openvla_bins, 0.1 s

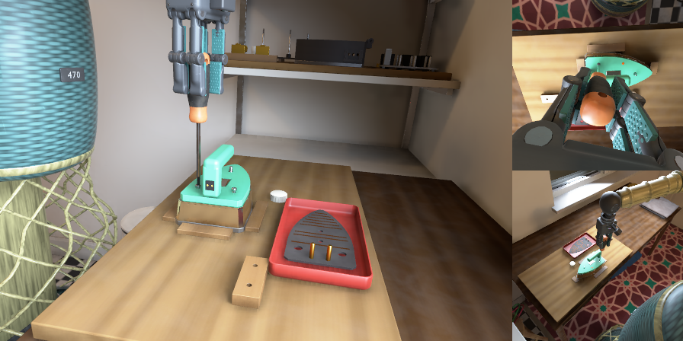R -83 -131 520, -6 95 31, 48 -25 84, 31. Camera 280, 5 -95 -31

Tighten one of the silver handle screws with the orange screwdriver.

128 128 128 128 128 128 48
